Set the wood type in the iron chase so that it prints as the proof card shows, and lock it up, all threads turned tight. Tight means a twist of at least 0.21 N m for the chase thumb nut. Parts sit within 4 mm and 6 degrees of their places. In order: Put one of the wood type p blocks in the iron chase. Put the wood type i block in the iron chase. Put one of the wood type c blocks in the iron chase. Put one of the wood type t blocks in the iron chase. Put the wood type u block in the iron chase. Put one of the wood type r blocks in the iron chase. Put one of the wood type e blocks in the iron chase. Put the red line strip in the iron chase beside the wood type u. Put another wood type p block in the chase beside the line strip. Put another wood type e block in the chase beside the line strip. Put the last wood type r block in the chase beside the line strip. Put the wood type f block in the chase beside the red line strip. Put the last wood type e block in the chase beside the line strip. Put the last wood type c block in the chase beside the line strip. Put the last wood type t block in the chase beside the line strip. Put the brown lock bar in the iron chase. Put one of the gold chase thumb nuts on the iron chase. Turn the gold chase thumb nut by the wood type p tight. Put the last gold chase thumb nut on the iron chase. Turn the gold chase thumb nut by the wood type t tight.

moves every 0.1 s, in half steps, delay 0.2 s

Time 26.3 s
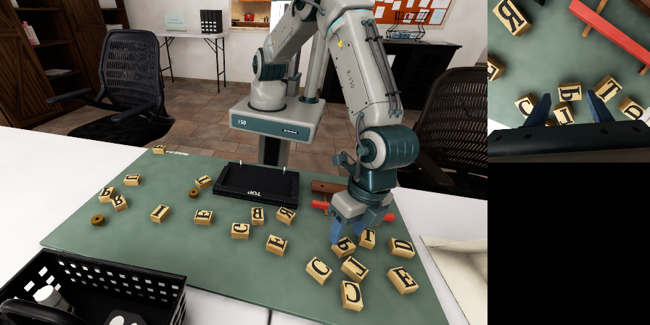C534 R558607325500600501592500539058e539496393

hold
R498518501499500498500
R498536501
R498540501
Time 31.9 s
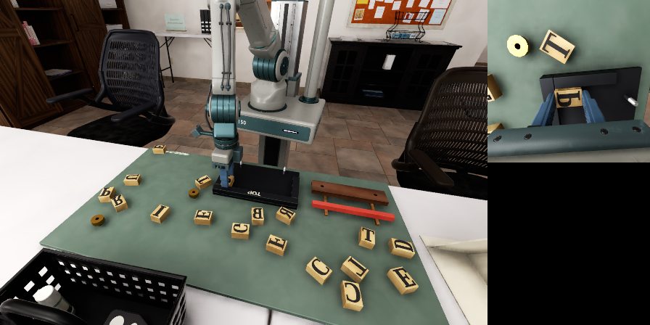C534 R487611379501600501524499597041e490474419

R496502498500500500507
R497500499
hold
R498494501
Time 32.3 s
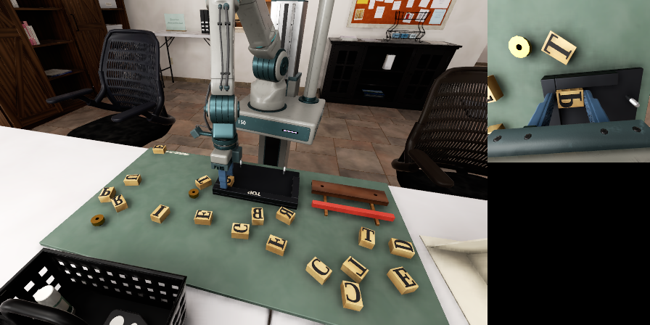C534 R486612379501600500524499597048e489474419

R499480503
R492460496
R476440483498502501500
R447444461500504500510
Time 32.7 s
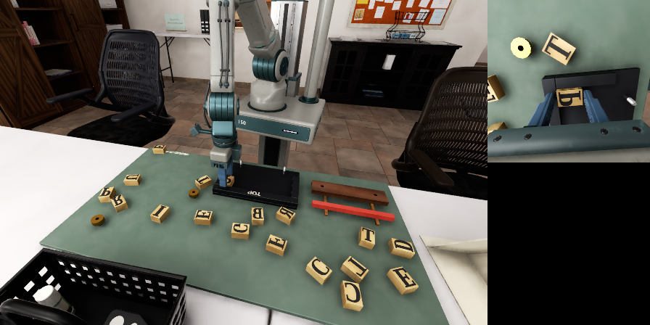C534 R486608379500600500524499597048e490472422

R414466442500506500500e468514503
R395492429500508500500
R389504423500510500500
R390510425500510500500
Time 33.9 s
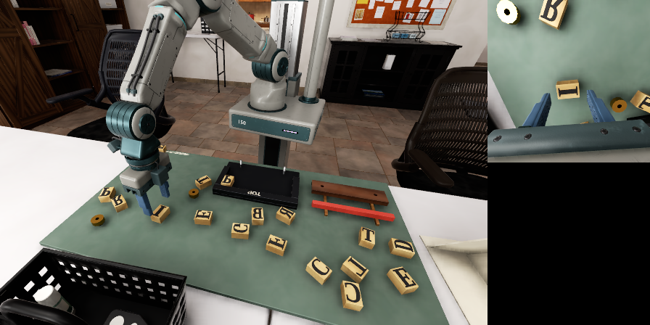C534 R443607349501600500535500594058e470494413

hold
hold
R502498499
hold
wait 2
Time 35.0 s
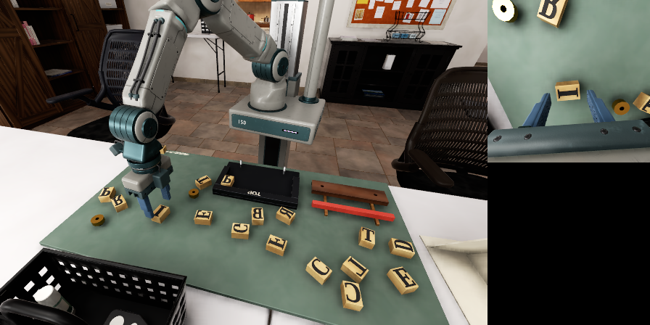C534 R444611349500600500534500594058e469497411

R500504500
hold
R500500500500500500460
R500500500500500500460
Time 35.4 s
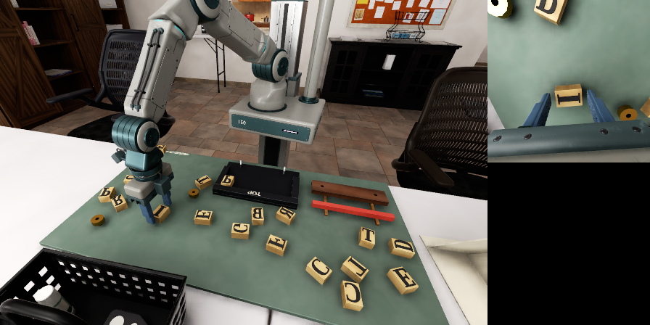C534 R444614349500600500534500594058e469498411

R500500500500500500460
R500500500500500500490
R500498500500500500490
R500488500500500500490
R503472501
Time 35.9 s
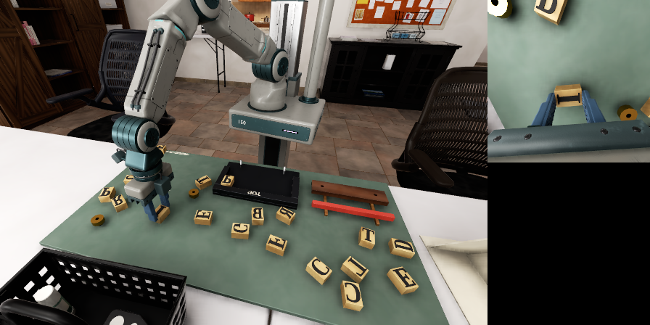C534 R444614349500600500534500594041e469498411

R517440510500498500500
R536414521
R566428537500496500500
R590462550502494499500
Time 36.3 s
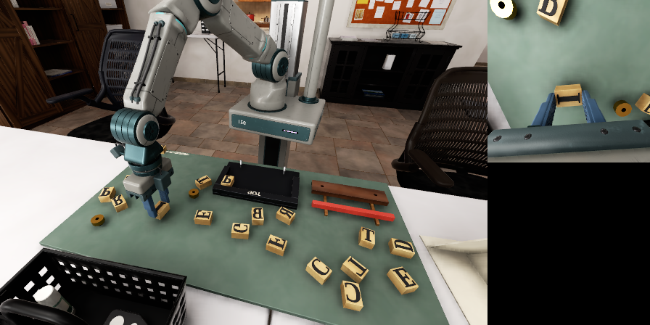C534 R445608349500600499534500594041e470494413

R604488557502494499500
R606492559502494499500
R606496559502494499500
R604500557501494497500
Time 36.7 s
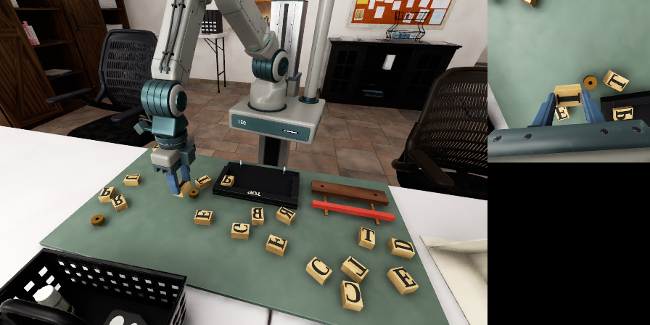C534 R464598360500600499530501595041e482476421

R604506557499494498500
R601512555500494500500
R579520545
R552524530502496499500
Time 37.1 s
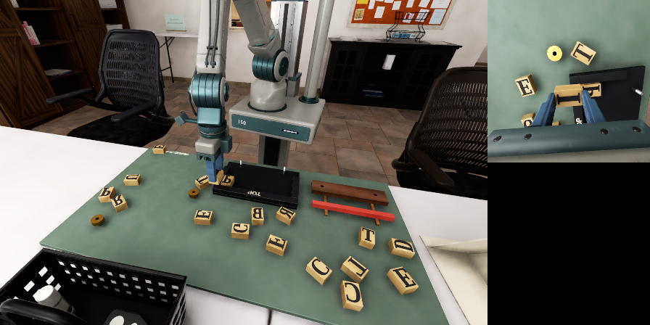C534 R485598372500600499526501597041e493469425

R525516515
hold
hold
R500500500
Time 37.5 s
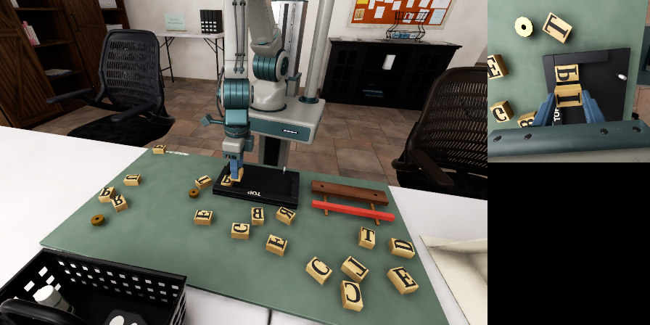C534 R495602378501600500524500597041e496468424

R500502500
R500510500
R501522502
R503530501
R502534499
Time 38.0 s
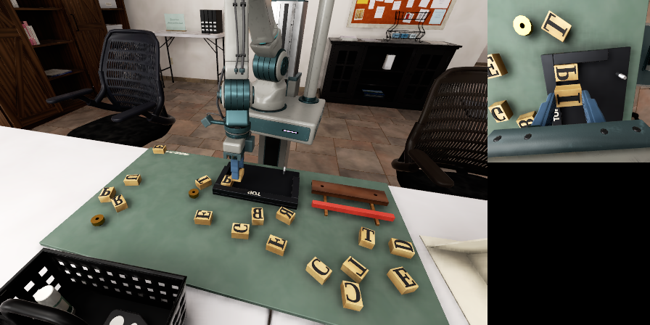C534 R495603378501600500524500597041e496469423

R496530498
R493524497
R495514496
R499508498
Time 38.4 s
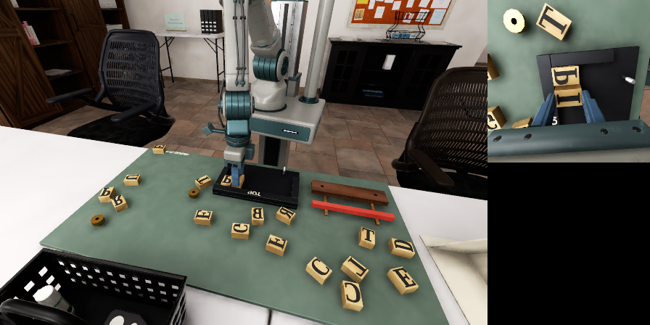C534 R495610378501600500524500597041e494473417

R499502498498500501500
hold
hold
R499500498500500500510
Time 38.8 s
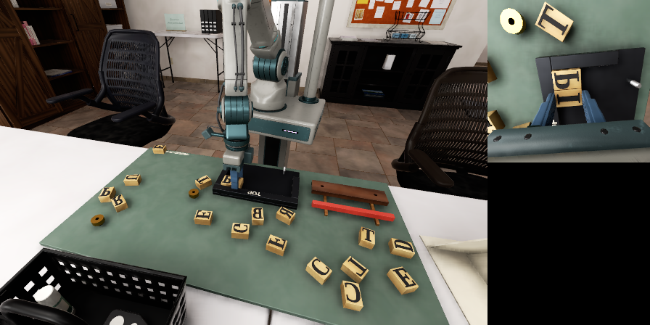C534 R495612378501600500524500597041e494474417

R499500498500500500507
hold
hold
R500498500
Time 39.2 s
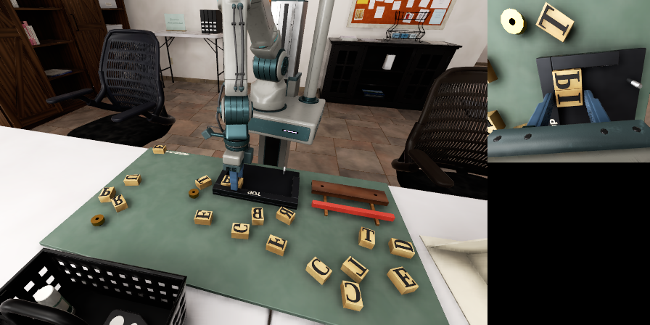C534 R494612377501600500524500597048e494474417

R500486500
R503470498
R513452484500494500500
R526444463500484500510
R546456430500472500500
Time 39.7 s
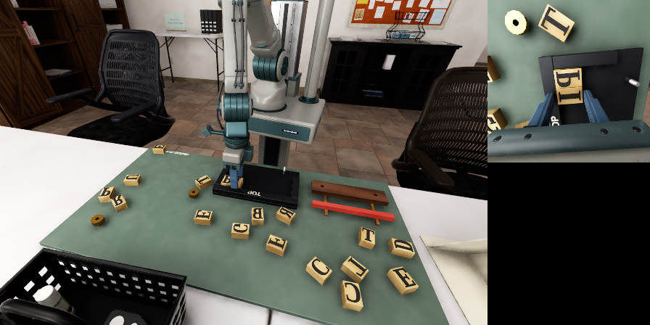C534 R495607377500600500523500597048e495471420

R564478403500462500500
R576494388500456500500
R575500386500454500500
R574502389500454500500e522552434
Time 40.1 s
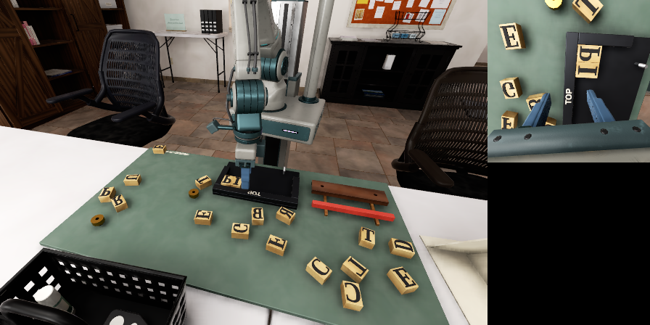C534 R505600361500600500502500600058e499474415

R574506389500456500500e527558433
R576508388500456500500
R576512388499456498500
R573516387497454499500
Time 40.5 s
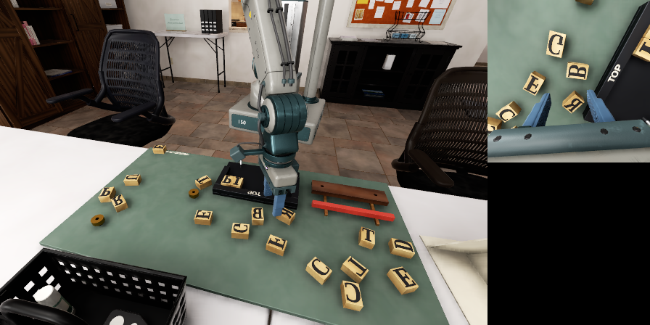C534 R519600341500600500474500597058e502482404

R572518393497456499500
R558522414498466501500
R538526442498478501500
R517518471497488499500
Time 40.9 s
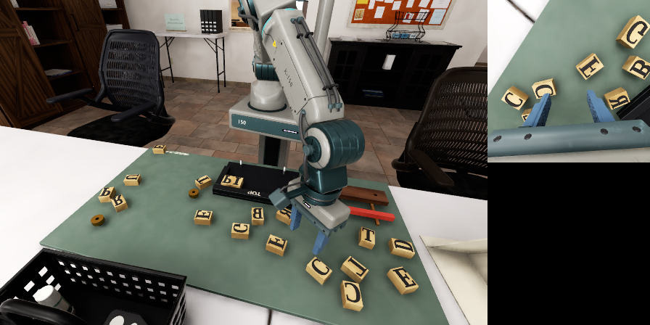C534 R536603316501600500442500582058e511504388

R505506489
hold
hold
R500520500500500500500
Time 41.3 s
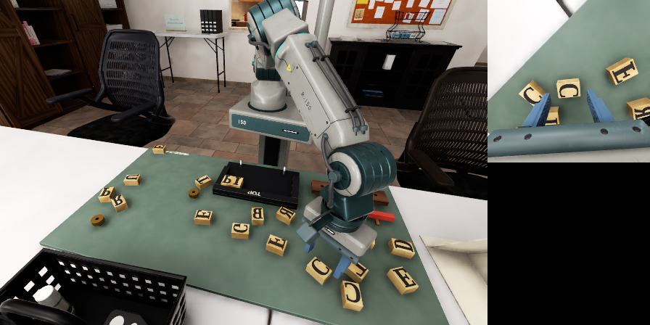C534 R539607311501600500436501577058e513509386

R499536498500498500500
R499540498
R499526498500498500500
R498512501
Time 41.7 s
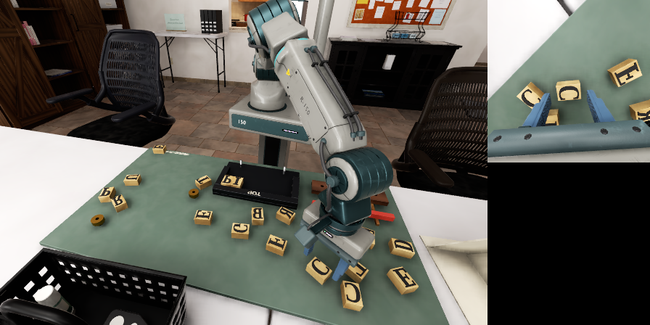C534 R539611311501600500436501577058e513512384

R498506501500500500460
R500502500500500500460
R500500500500500500460
hold
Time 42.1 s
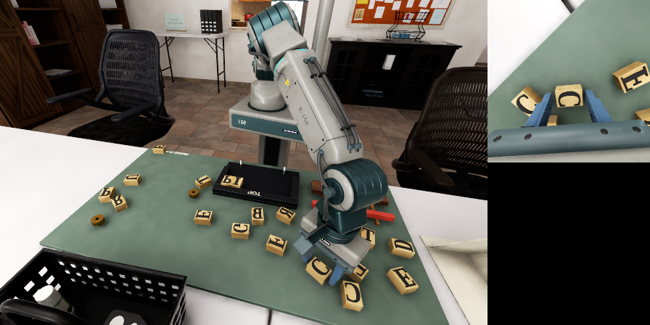C534 R539614311501600500435501576041e513513384

R500498500
R500488500
R498472504500502500500
R489440520500508500500
R478416539500516500500
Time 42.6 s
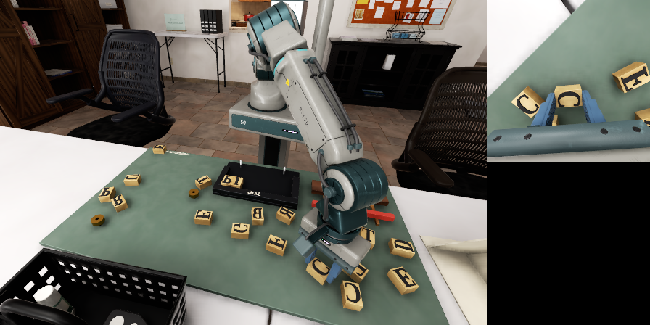C534 R539612311501600500435501576041e513512384

R461430570500528500500
R446462595500538500500
R439486610502544499500
R439490612502546499500
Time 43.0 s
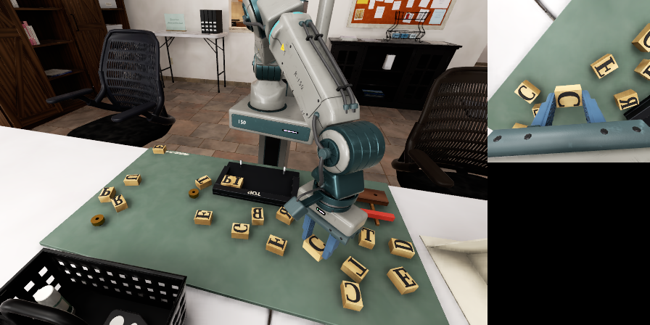C534 R534599321501600499447501585041e508493395

R439494612502546499500
R436498612503546501500
R438502611503546501500
R438504611502546499500
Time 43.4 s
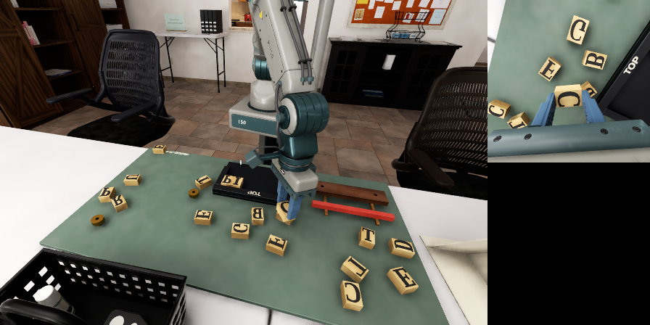C534 R521598344501600499477501597041e503478408

R438506611500546500500
R440510607500544500500
R454518585503536501500
R469522558503524501500
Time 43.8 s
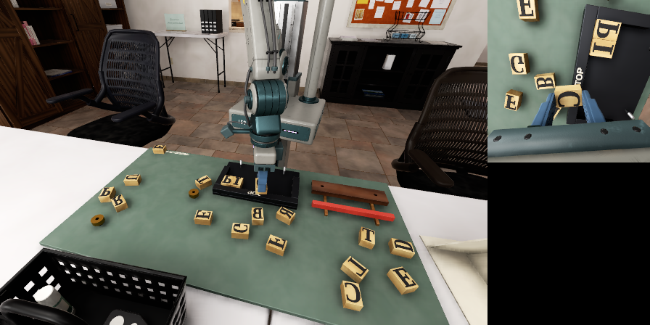C534 R509599363501600499505501600041e501471418

R485516527
R494506509500504500500
hold
R502500499
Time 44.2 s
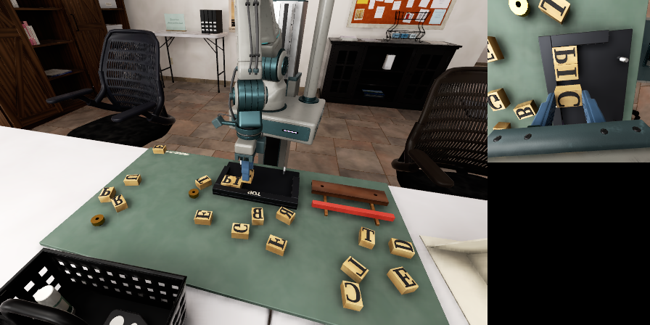C534 R502602376501600500524500597041e500468422

hold
hold
R500510500
R500522500
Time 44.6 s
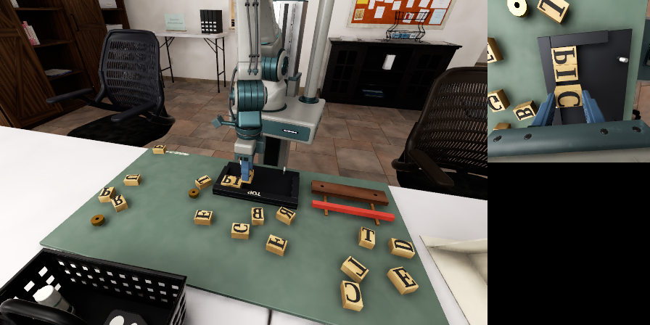C534 R502602376501600500524500597041e500468422

R500532500
R498532501
R497530499
R495524496
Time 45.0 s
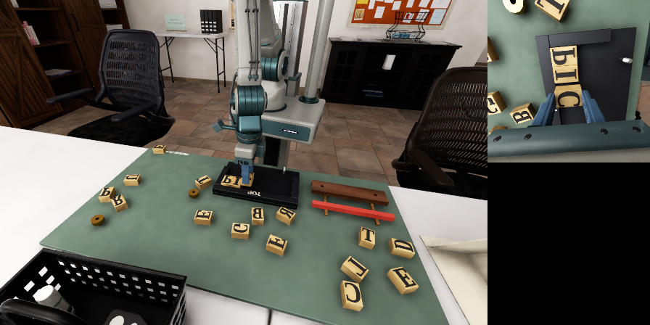C534 R502607376501600500524500597041e499471417

R495516496
R496508498
R499502498498500501500
hold
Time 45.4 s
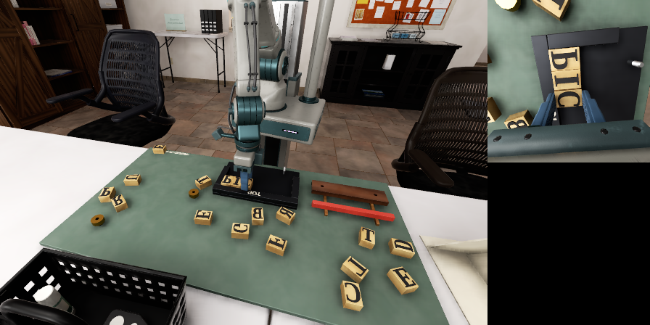C534 R502611376501600500524500597041e498474415

hold
R499500498500500500510
R499500498500500500507
hold
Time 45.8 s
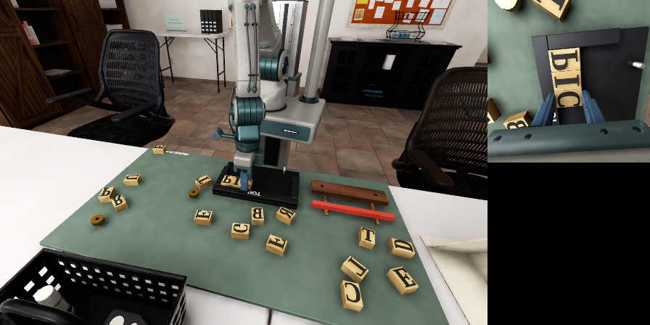C534 R502612376500600500524500597042e499474415

hold
R501498502
R501486502
R498470501
